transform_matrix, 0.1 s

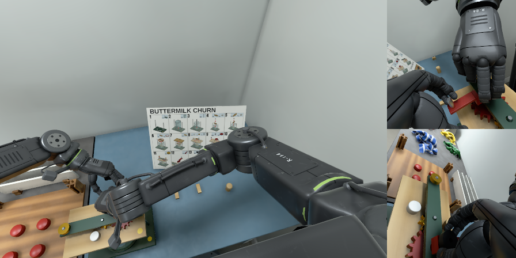R 317 167 244, 0 0 -100, 54 84 0, 24, tips 13 22 104, 20 58 105, 5 60 105, -8 33 50, -18 33 45. L 387 187 245, -47 1 -88, 1 100 0, 40, tips 12 -13 104, 20 -65 106, 5 -66 105, -8 -33 55, -18 -33 50. Base. Camera 127 -17 810, 60 -16 -79, -25 -97 0
right matrix: -0.841 0.541 0.001 0.317 0.541 0.841 0.001 0.167 -0.001 0.001 -1.000 0.244; gripper: 0.024; thumb: 0.013 0.022 0.104; index: 0.020 0.058 0.105; middle: 0.005 0.060 0.105; ring: -0.008 0.033 0.050; little: -0.018 0.033 0.045
left matrix: -0.884 0.010 -0.468 0.387 0.008 1.000 0.007 0.187 0.468 0.002 -0.884 0.245; gripper: 0.040; thumb: 0.012 -0.013 0.104; index: 0.020 -0.065 0.106; middle: 0.005 -0.066 0.105; ring: -0.008 -0.033 0.055; little: -0.018 -0.033 0.050
base: 0.000 0.000 0.000

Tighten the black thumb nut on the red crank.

right matrix: -0.999 0.048 0.000 0.317 0.048 0.999 0.000 0.167 0.000 0.000 -1.000 0.243; gripper: 0.028; thumb: 0.013 0.020 0.104; index: 0.020 0.061 0.106; middle: 0.005 0.061 0.105
left matrix: -0.883 0.010 -0.468 0.388 0.007 1.000 0.007 0.187 0.468 0.002 -0.883 0.244; thumb: 0.013 -0.013 0.104; little: -0.018 -0.033 0.049
